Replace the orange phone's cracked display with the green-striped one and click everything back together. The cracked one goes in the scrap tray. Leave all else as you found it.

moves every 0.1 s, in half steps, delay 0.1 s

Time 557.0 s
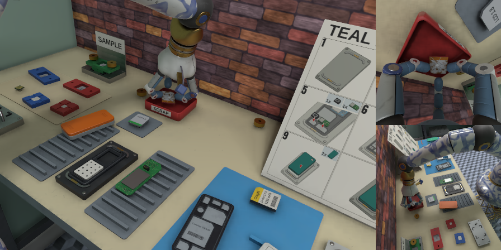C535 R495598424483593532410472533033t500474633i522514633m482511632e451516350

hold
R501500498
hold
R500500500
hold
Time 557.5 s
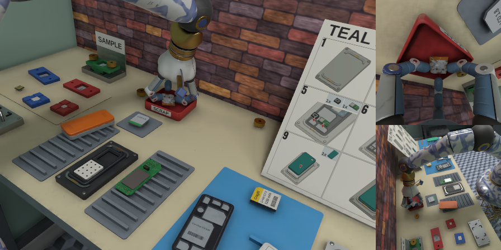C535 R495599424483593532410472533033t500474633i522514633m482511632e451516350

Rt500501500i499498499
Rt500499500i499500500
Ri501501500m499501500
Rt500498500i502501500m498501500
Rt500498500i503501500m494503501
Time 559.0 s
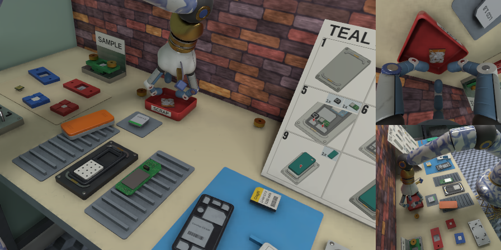C535 R495594424483593532410472534040t500471633i524514632m476514633e450514349

R483482472496524495500
R477494462494530494500e447454484
R473500458494534494500e442456484
R472500455492534493500e443458480
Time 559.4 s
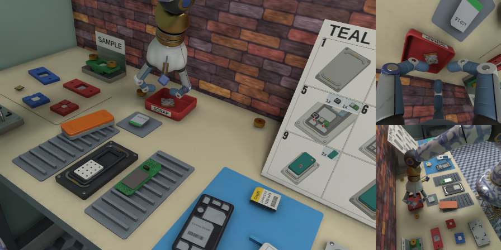C535 R491590417492594532417476551040t500471633i524514632m476514633e442505345

R473498453492536493500e445462479
R472498455492536493500
R472498455491536495500
R477502460493532496500
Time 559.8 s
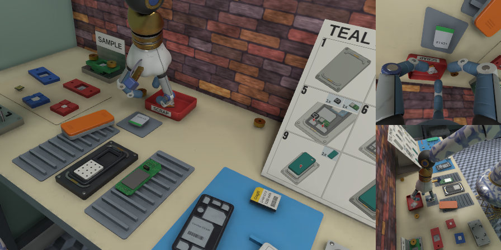C535 R485591407505596528433482572040t500471633i524514632m476514633e430497340

R481508469494526494500
R487520479495518497500
R492532489
R499530497
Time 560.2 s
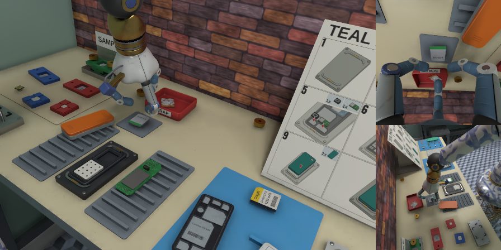C535 R482594401511597523446486583040t500471633i524514632m476514633e423494338

hold
hold
hold
hold
R502510501t500499499i502501500m498501500
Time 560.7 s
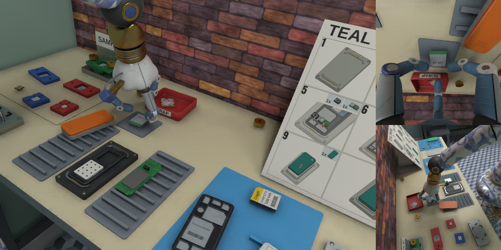C535 R482596401511597523446486583040t500471633i524514632m476514633e423495339

R503518499
R501520498t500499500
R500516500
R500510500
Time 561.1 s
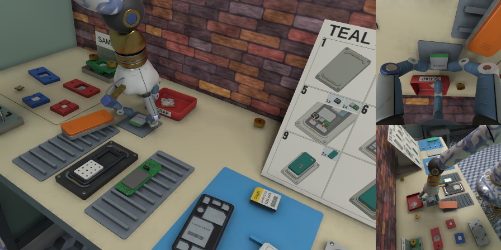C535 R482599401511597523446487583043t500471632i526515632m475515633e424496340

R500504500
hold
hold
Rt500506500i495497500m505497500
R500498500i491495500m509495500
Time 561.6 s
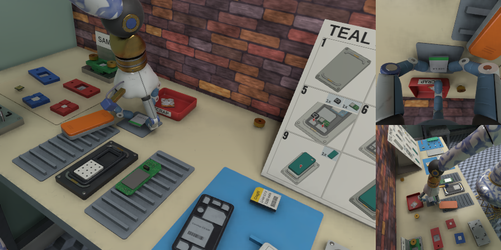C535 R482601401511597523446487583043t500470633i526515632m474515633e425496341

Rt500505500i494497500m505497500
Rt500499500i500500499m505497500
Rt500501498i498497498m501499499
hold
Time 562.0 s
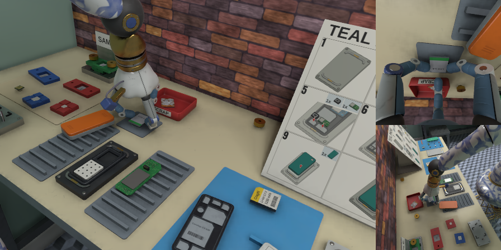C535 R482601401511597523446486583033t500474634i522514634m481511633e425496341

Rt500503499i497497499m501500499
Rt500503499m501500499
hold
hold
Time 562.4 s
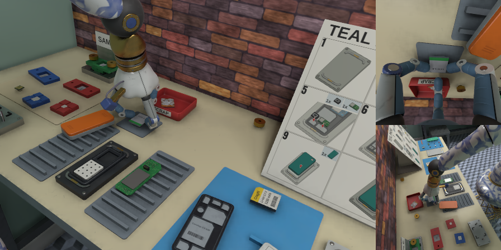C535 R482601401511597523446486583032t500474633i522514633m482510632e425496341

R500496500
R500490500
R500482500
R500476500
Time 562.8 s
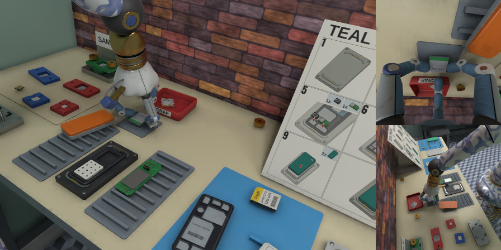C535 R482599401511597523446486583032t500474633i521514633m483510631e425496340

R500482500
hold
hold
hold
R497496494i498496498
